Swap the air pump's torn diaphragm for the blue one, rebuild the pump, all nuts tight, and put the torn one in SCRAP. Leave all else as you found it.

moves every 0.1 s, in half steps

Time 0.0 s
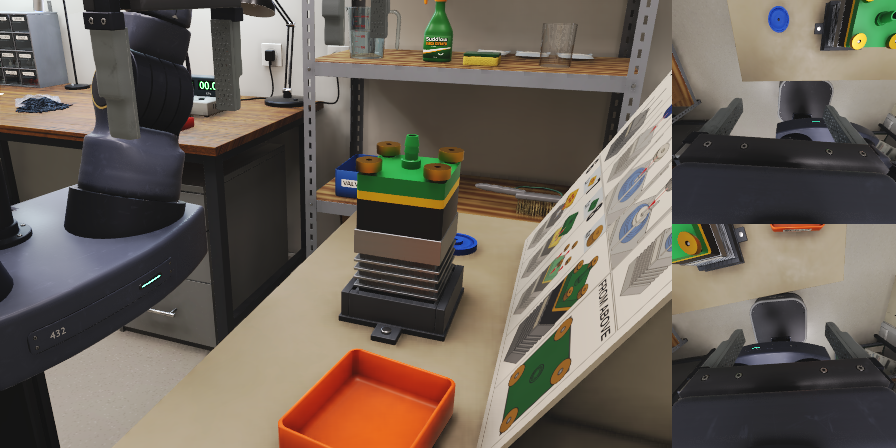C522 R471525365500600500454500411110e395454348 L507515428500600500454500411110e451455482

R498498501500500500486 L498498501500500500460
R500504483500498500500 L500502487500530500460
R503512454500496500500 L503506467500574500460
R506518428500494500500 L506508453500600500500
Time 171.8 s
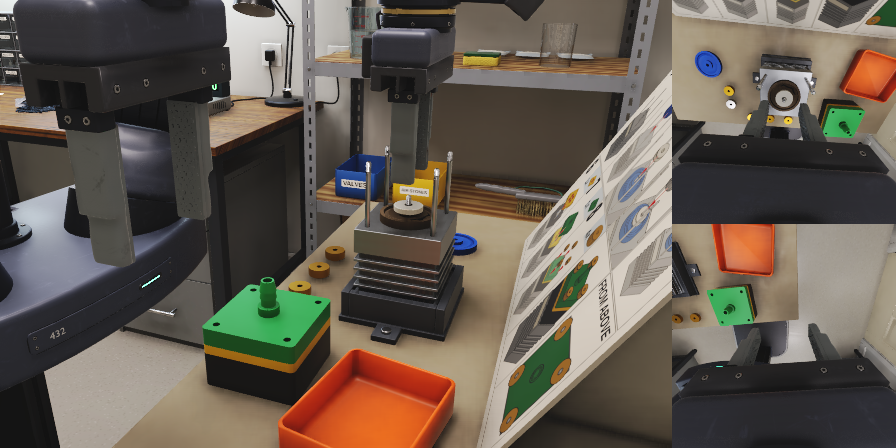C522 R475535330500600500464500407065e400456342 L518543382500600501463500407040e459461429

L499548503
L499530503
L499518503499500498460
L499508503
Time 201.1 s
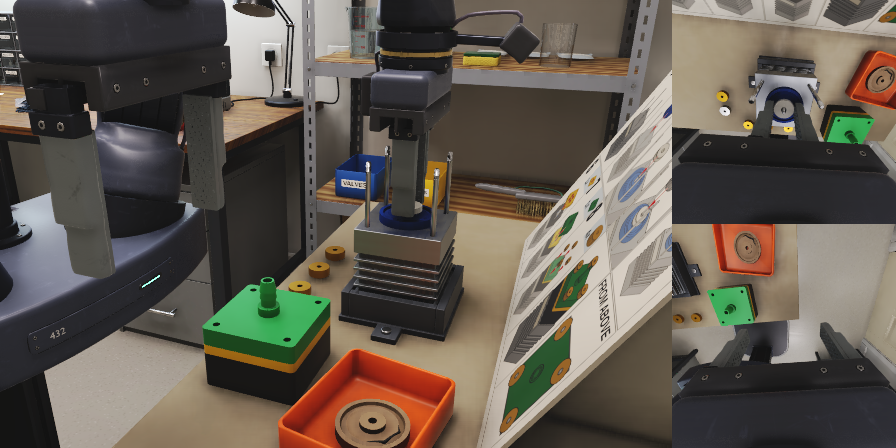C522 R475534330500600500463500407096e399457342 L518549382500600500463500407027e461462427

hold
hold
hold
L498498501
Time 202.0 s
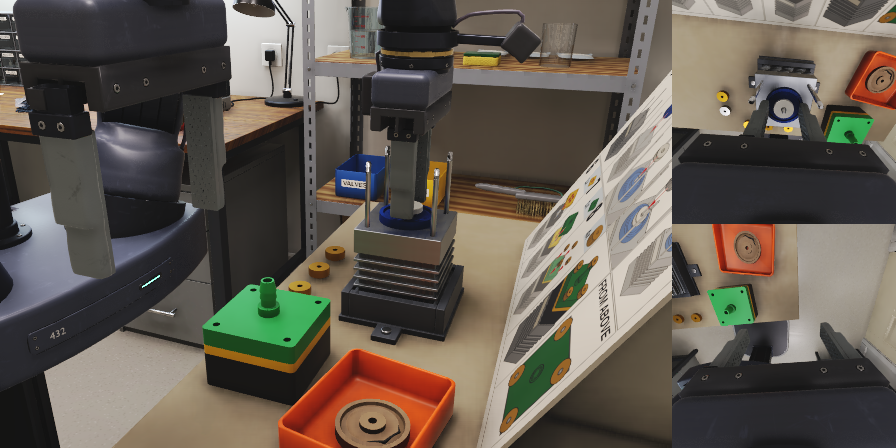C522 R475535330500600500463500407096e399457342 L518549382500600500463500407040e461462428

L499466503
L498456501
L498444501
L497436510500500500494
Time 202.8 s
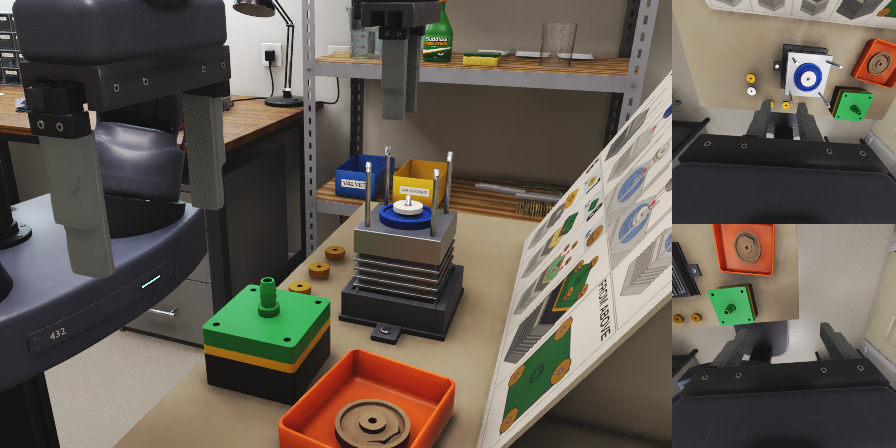C522 R475534330500600500463500407096e399457342 L517529394500600500463500407035e454455444

L486552607
L489590581
L494614553
L496620531
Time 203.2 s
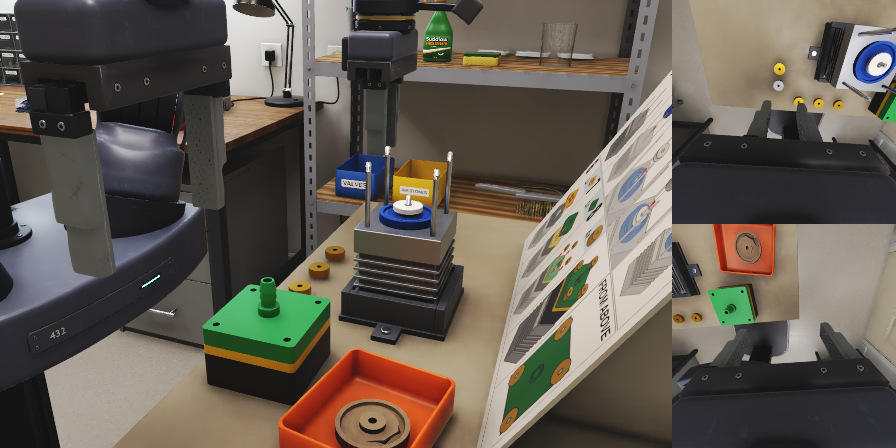C522 R475534330500600500463500407096e399457342 L514547416500600500463500407034e455453454

L495612517
L496588508
L497558503
L498532501e512510474
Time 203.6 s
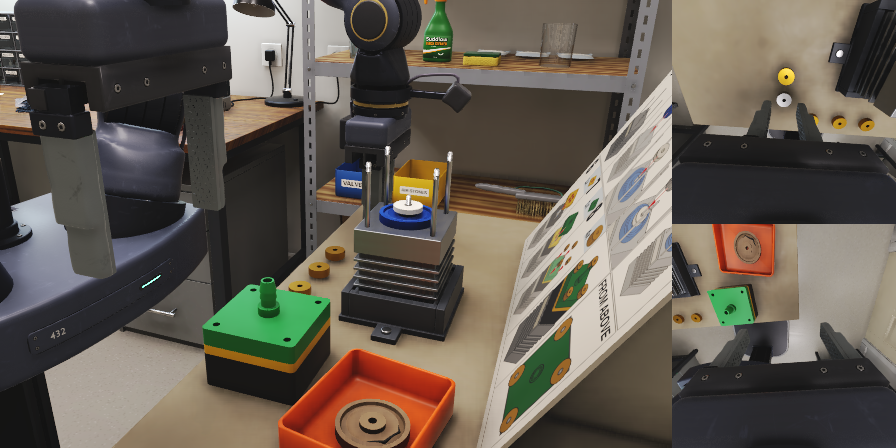C522 R475535330500600500463500407096e399457342 L514568419500600500463500407034e462457446

L498514501
hold
hold
hold
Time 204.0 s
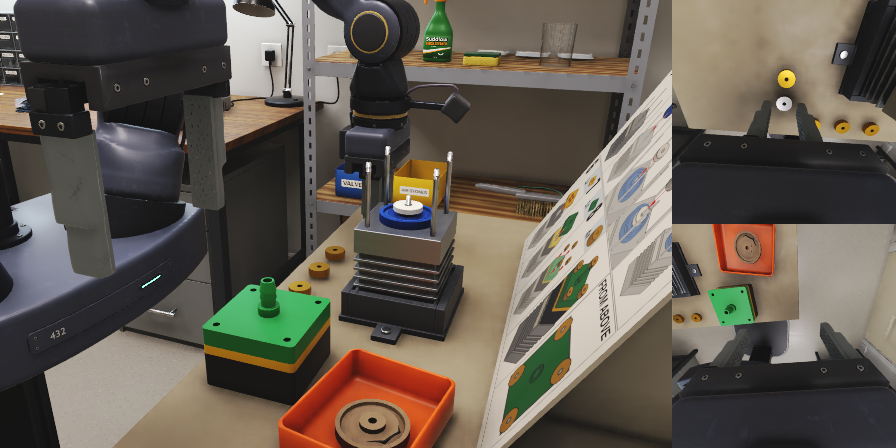C522 R475534330500600500463500407096e399457342 L514570419500600500463500407034e462457444

L500512500
L500524500
L498524501
L498516501500500500466
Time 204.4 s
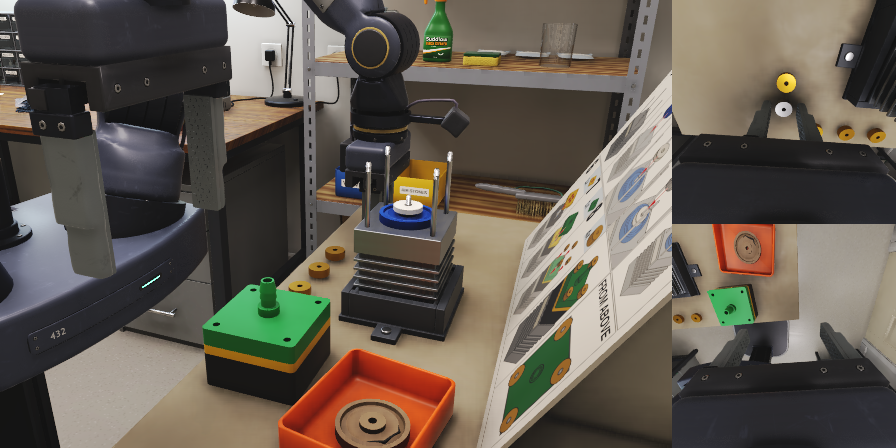C522 R475535330500600500463500407096e399457342 L514574418500600500463500407034e464459442

L498508501
L498502501
hold
hold
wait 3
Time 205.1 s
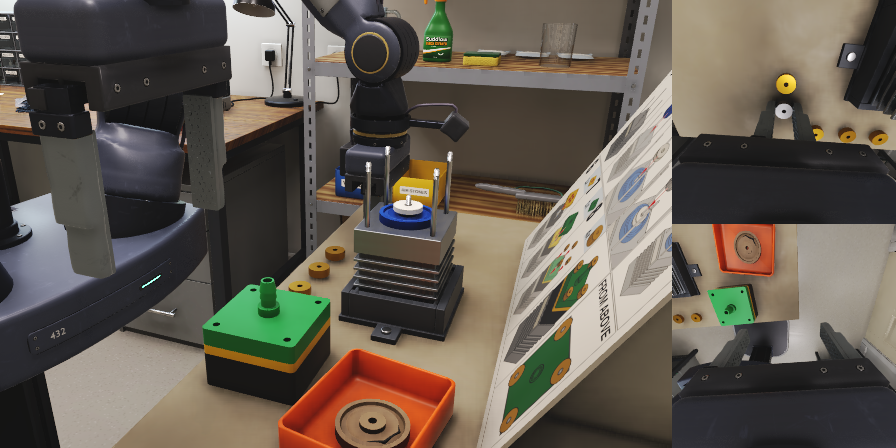C522 R475534330500600500463500407096e399457342 L514575418500600500463500407022e465459441

L499486503
L499468503500496500500
L500444500500480500500
L499424498500458500500
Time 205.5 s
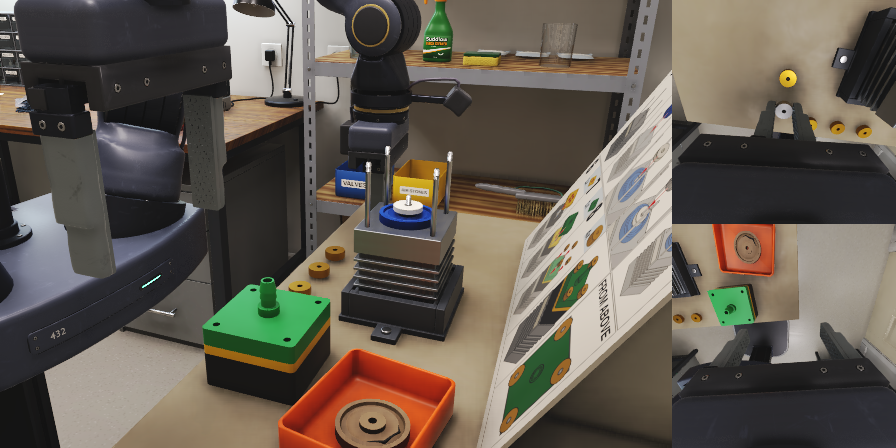C522 R475534330500600500463500407096e399457342 L514566418500600500474500403022e461457444

L499408492500430500500
L500396487500406500500
L501394478500396500500
L503398467500394500500e459498468
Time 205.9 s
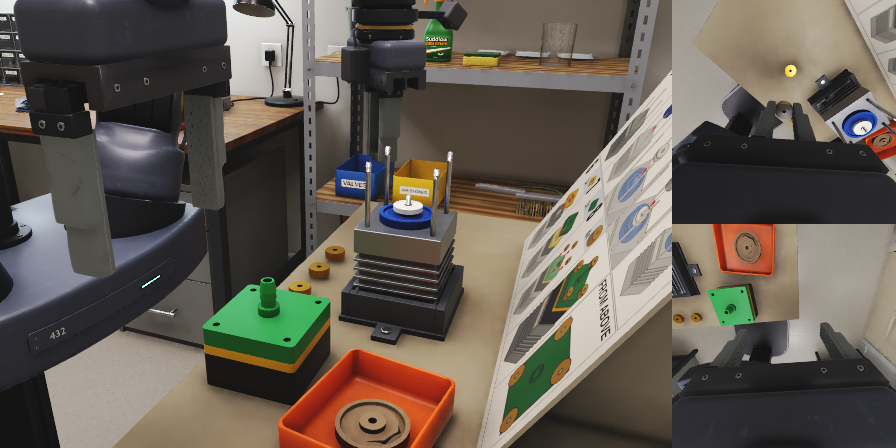C522 R475534330500600500463500407096e399457342 L514546415500600500534500406022e450453447

L505414445500394500500
L509432424500394500500
L510458405500392500500
L511486396500394500500
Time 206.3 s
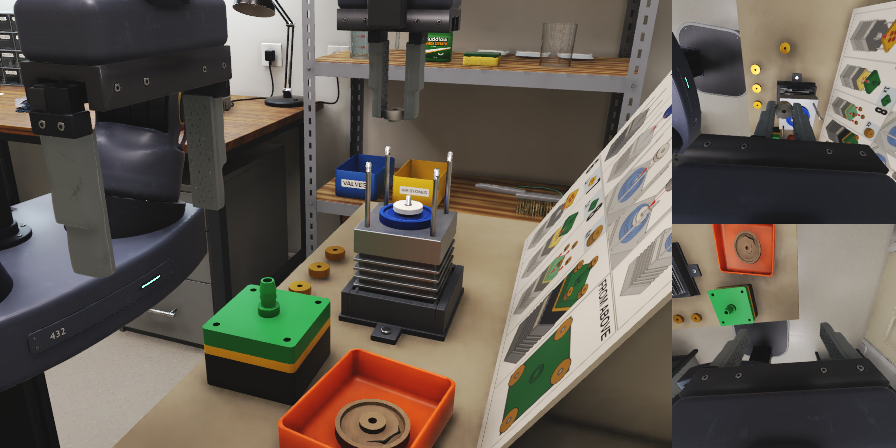C522 R475534330500600500463500407096e399457342 L516531397500600501595500469022e445457430

L511510400500400500500
L510524416498410501500
L504536452497446499500
L502544487497480499500
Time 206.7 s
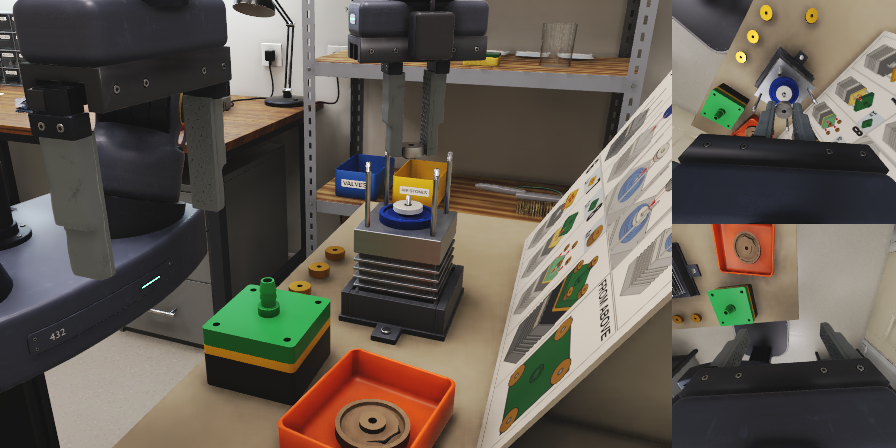C522 R475535330500600500463500407096e399457342 L518537381500600501598500521022e447467413

L499540503e500512483
L499534504e501510485
L499522503
L499512503
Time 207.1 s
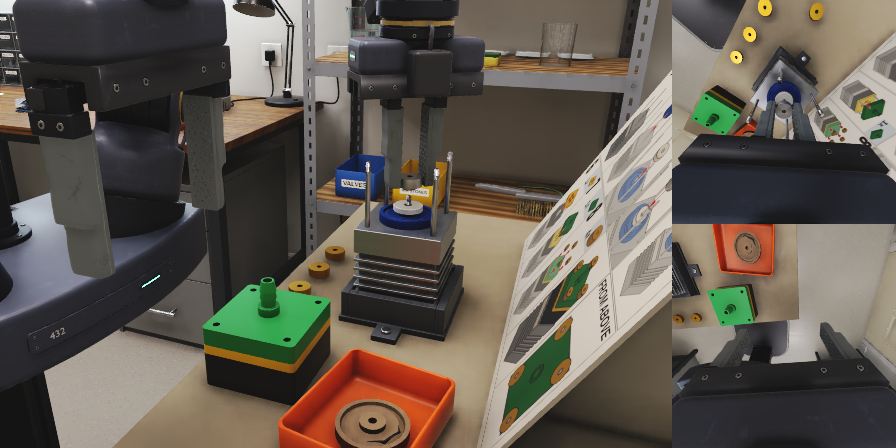C522 R475535330500600500463500407096e399457342 L518544382500600500598500522022e446469410

L499506503
hold
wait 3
L499500503
L499504503
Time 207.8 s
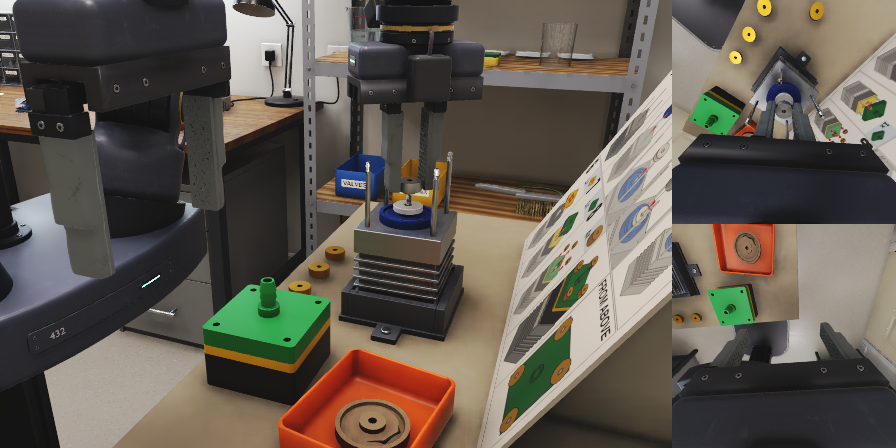C522 R475535330500600500463500407096e399457342 L518544382500600500598500522022e447469410

L499508503
L499508503
L499508503
hold
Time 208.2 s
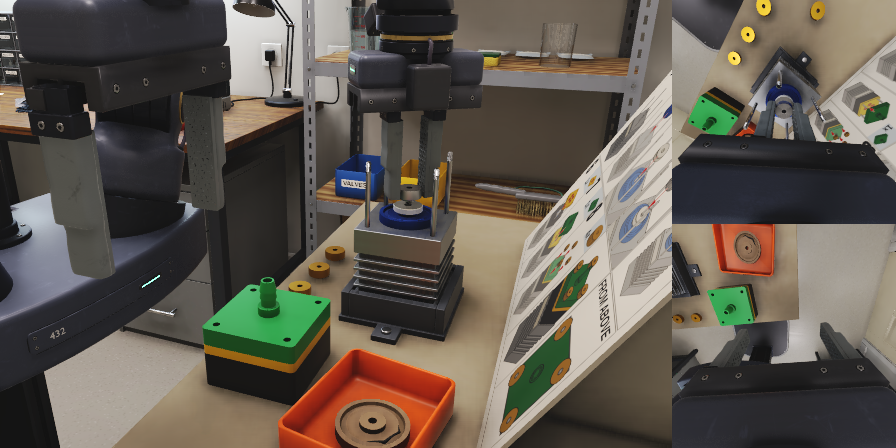C522 R475535330500600500463500407096e399457342 L518547382500600500598500522022e447469409

hold
hold
L498498501500550500500
L498498501500600500500
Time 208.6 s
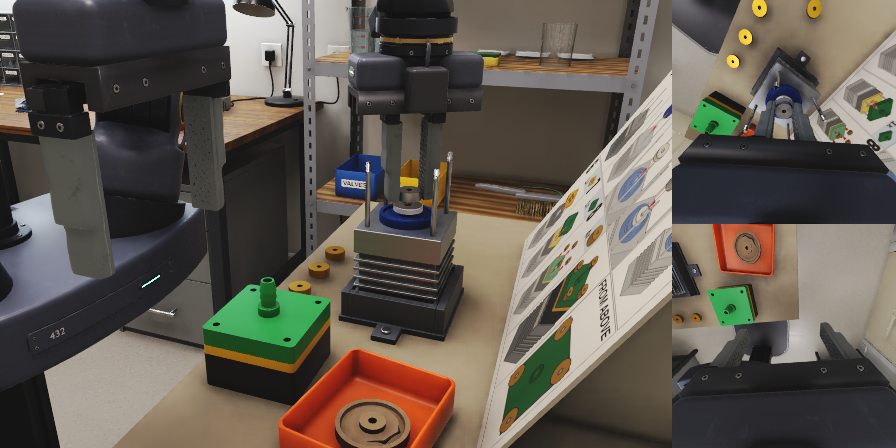C522 R475535330500600500463500407096e399457342 L518547382500600500600500507022e448469411

L498498501500616500500
L498498501500618500500
L498498501500616500500
L498498501498618501500e524488532
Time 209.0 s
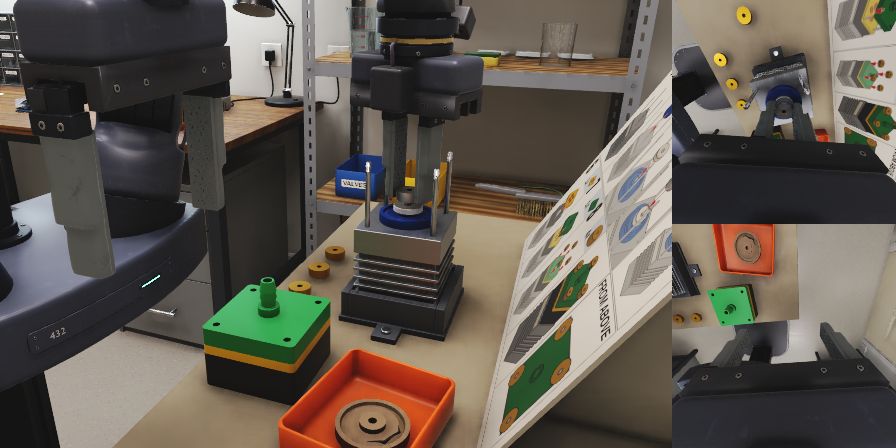C522 R475535330500600500463500407096e399457342 L518547382500600501576500435022e453464419

L498498501498616501500
L498498501500616500500
L497498503500618500500
L497498503500616500500
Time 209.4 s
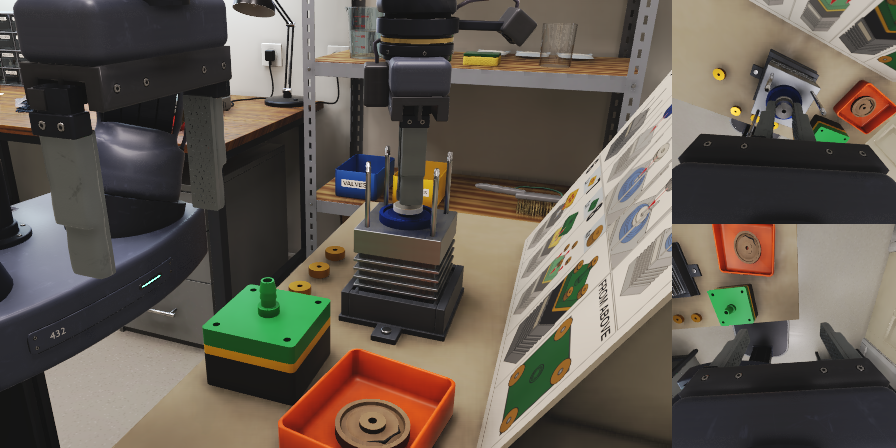C522 R475535330500600500463500407096e399457342 L518547382500600500485500401022e459462426

L497498503500618500500
L497498503500618500500e523500523
L497498503500614500500
L499498503500616500500
